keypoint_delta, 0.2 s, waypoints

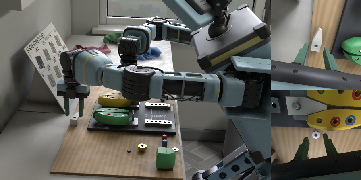R -7 711 1617, 0 100 0, -98 0 -21, 38. L -204 696 1394, 0 100 0, 99 0 -14, 40. Base. Camera 757, 1 39 92, 100 -3 0

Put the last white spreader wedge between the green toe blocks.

R500500500 L500516500
